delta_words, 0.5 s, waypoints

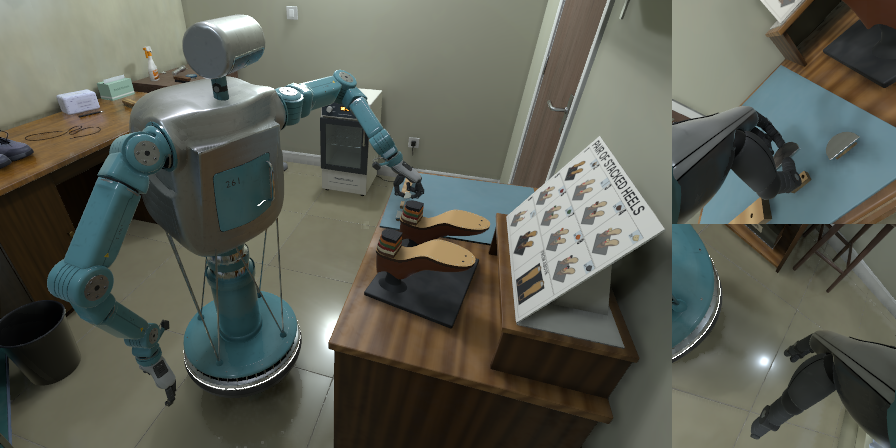R -528 1051 704, -47 86 20, 70 50 -50, 96, tips 15 -12 123, 21 106 124, 4 106 125. L 261 681 1198, 3 100 -1, -96 3 28, 9, tips 18 -29 106, 18 -63 108, 7 -44 67. Base. Camera 1476, 0 55 83, 100 -1 0

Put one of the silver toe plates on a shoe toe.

R right 0t500500500i500500500m500500500 L right 38 up 89 near 111 cw 5 close 9t500498499i501505498m500500497
